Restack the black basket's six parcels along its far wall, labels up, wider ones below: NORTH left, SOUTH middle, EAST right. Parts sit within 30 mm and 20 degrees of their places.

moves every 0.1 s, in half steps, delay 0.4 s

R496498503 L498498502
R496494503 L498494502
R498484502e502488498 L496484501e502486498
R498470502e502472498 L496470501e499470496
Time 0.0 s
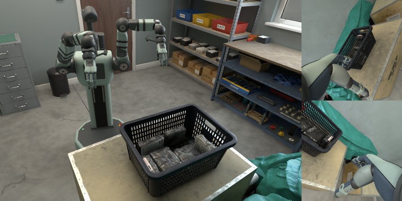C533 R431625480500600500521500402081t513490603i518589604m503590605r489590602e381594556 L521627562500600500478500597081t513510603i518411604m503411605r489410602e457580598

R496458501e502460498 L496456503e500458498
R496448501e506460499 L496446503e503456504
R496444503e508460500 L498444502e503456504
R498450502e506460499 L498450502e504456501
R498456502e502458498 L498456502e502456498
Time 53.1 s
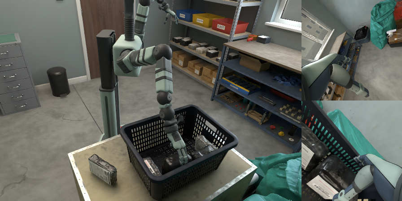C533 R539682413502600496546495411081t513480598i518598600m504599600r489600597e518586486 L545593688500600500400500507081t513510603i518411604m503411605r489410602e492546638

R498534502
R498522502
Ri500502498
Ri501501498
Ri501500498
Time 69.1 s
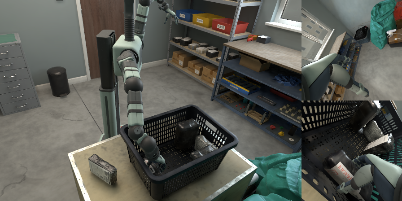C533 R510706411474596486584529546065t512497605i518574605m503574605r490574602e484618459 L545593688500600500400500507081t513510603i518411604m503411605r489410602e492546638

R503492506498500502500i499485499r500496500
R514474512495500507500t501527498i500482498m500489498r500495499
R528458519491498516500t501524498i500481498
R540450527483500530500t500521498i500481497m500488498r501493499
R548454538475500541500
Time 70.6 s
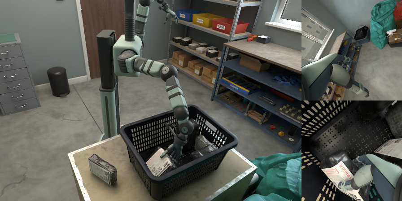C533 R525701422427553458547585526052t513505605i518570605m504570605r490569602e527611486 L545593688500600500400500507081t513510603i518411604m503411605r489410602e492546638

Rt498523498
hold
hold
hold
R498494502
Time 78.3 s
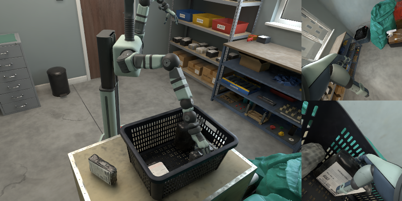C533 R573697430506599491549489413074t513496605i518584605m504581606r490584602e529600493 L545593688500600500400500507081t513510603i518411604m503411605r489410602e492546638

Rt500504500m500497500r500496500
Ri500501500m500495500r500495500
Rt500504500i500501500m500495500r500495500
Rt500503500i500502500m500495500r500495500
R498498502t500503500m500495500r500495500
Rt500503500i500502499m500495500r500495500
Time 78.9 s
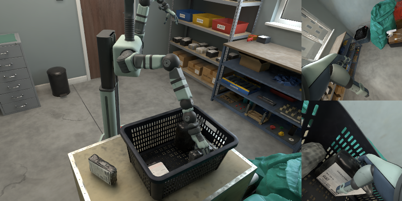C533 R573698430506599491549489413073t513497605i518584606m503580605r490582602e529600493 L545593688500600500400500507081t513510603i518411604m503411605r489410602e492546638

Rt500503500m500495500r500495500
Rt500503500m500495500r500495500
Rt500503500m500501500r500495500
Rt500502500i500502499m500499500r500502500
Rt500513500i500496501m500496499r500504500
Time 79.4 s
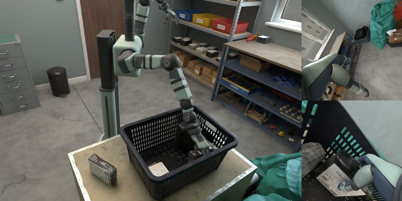C533 R573698429506599491549489413063t513502605i518584606m503572605r490574602e529600493 L545593688500600500400500507081t513510603i518411604m503411605r489410602e492546638

Rt501524498i500490502m500492499r500503500
Rt502528496i500488502m500490498r500499500
R498496500r500496500
R498472500t502528495m500489498
R498440502
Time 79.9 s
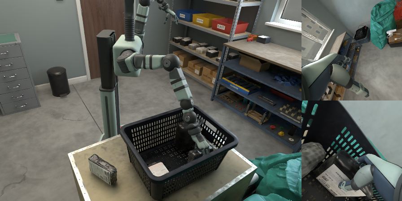C533 R573698429506599491549489413058t513505605i517582606m503571605r490572602e529600493 L545593688500600500400500507081t513510603i518411604m503411605r489410602e492546638

R498404502m500490498r500501500
R495384505498498502500e480424526
R493376507499492506500
R492378514498486513500i499494500r500498500
R491386518496474521500
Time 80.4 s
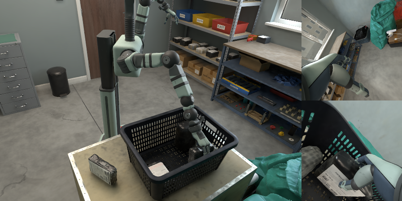C533 R573691430506599491549490413054t513507605i518577608m503570605r490571602e528595493 L545593688500600500400500507081t513510603i518411604m503411605r489410602e492546638

R490392524495462529500
R487398531494454536500r500501500
R484404536494448542500
R482410536492444544500
R482418534492444542500
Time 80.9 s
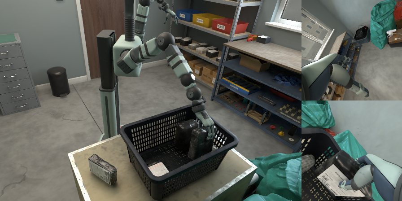C533 R571662432496599490562494421054t513506605i517577607m503569605r490571602e521576501 L545593688500600500400500507081t513510603i518411604m503411605r489410602e492546638

R477434529491444540500t500529495i501494501r500499500
R471454522491442538500
R466476514489440537500
R463492509488438535500
R460502505488438533500
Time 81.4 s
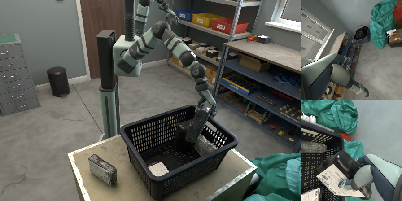C533 R566639440469592475589518458054t514506605i517577608m503569605r490571602e516565512 L545593688500600500400500507081t513510603i518411604m503411605r489410602e492546638

R458506504490438532500
R458508504490438532500
R456508504487436531500
R456510504487436531500
R456510504487438531500
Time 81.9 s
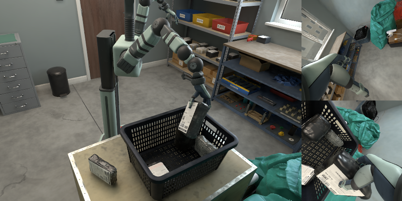C533 R557636442464577447589545505054t514507605i517577608m503570605r490571602e515562518 L545593688500600500400500507081t513510603i518411604m503411605r489410602e492546638

R460522503489438530500t499527495
R464536503491436530500
R468558502493434530500
R472576501495434527500
R474594503497434525500
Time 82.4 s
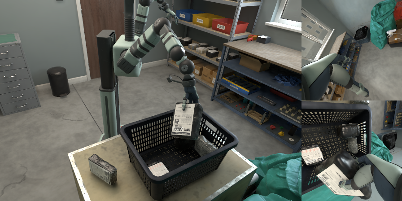C533 R547639441482563425559568543054t514507605i517577607m503570605r490571602e517563522 L545593688500600500400500507081t513510603i518411604m503411605r489410602e492546638

R478604504499434525500
R480608504498438523500
R482608503498442521500r500497500
R485602505493452516500
R487596507487464508500
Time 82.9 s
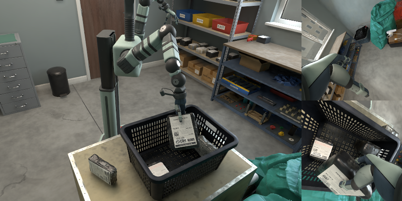C533 R541658442514559421509579561054t512508605i518577607m503571605r490572602e524571520 L545593688500600500400500507081t513510603i518411604m503411605r489410602e492546638

R489582508484478501500
R493564507482492493500
R497542507486498492500
R497524505491500494500
R496510503
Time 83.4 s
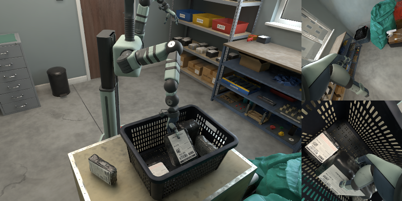C533 R539685442538559428473581552054t512508605i518577608m503571605r490572602e534588514 L545593688500600500400500507081t513510603i518411604m503411605r489410602e492546638

hold
R498496502498500498500
R498496502i499494500r500498500
hold
hold
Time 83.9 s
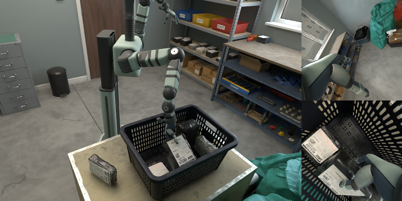C533 R538694443542551425475586545054t512508605i518577608m503571605r490572602e538598514 L545593688500600500400500507081t513510603i518411604m503411605r489410602e492546638

hold
R502512500491502494500
R506530497484502491500
R504544499486502492500
R502548502
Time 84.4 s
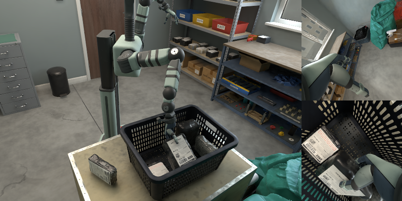C533 R538694443542551425475586544054t512508605i517578607m503571605r489572602e538598515 L545593688500600500400500507081t513510603i518411604m503411605r489410602e492546638

R498550502
R496546503
R496538503
R498528502
R498514502t502527495i500495501m501489499
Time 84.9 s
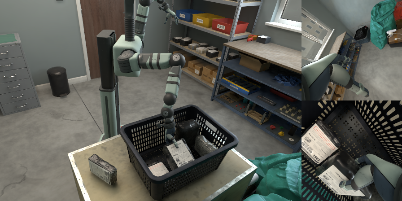C533 R540702442543543420480590538054t512508605i517578607m503571605r489572602e541607516 L545593688500600500400500507081t513510603i518411604m503411605r489410602e492546638

R498502500
hold
Rm500488498r500496500
R498500500t502520498i500496501m500491499r500497500
R498502500t501507500i500498500m500497500r500499500
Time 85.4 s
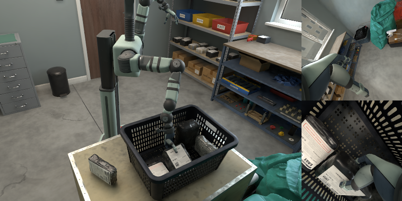C533 R539711442543542420480591537054t511507605i517577607m503571605r489572602e541615515 L545593688500600500400500507081t513510603i518411604m503411605r489410602e492546638

R500506500502500502500t500499500i500501500m500501500r500501500
R503512495507500503500
R504516491511500506500t500501500m500502500r500502500
R506518487514500508500t500501500i500501500m500502500r500502500
R504518487516500509500t500499500i500502499m500503500r500504500
R501516494516500507500t500495500i500509496m500508500r500509500
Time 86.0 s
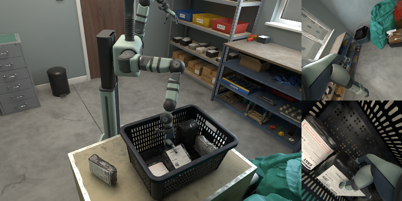C533 R539712442543542420480591537056t512506605i517578607m503571606r489572602e541615514 L545593688500600500400500507081t513510603i518411604m503411605r489410602e492546638

R495510505516500507500t501489499i500516492m500512500r500510500
R491506516514500508500t502487498i500521486m500513500r500509500
R488502523514500508500t501491498i501518488m500511499r500510499
R482504526516498507500m500507498
R480504524516498507500i501510493m500503499
